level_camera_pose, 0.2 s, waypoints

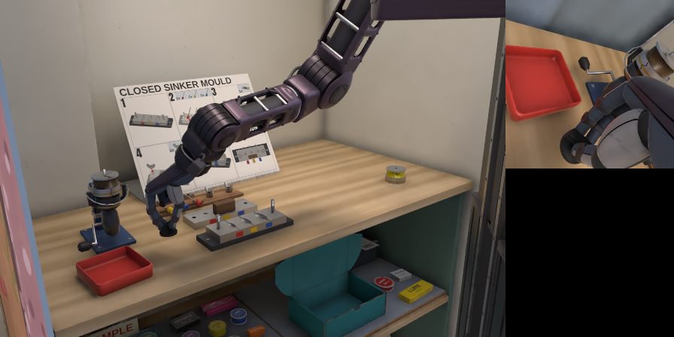R -164 348 776, 0 100 0, -97 0 25, 5, tips 12 30 104, 19 48 105, 5 47 105, -9 35 47, -18 35 43. Base. Camera 422, -1 31 95, 100 3 0
R459587444500600500403500525005t500500500i500500500m500500500r500500500l500500500 B500500500

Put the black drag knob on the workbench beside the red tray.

R461597443500600500403500525000t501515494i499493497m500492496
